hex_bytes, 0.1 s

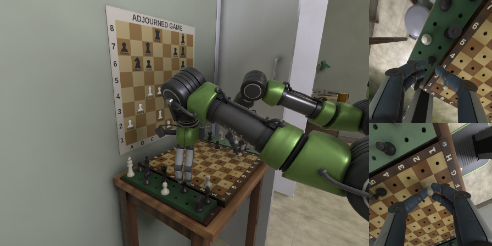R 192 290 665, 7 99 -8, 53 -11 -84, 4, tips 0 -12 145, 12 9 147, -12 9 147. L 5 279 467, -4 99 -10, 22 11 97, 17, tips 0 18 145, 12 -16 147, -12 -16 147. Base. Camera 327, 0 28 96, 100 0 0

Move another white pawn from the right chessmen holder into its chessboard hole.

7F880482784E7ED800FAE8008008008008008008008008007FD80884D800800800DC7800800800800800800800800800800800800
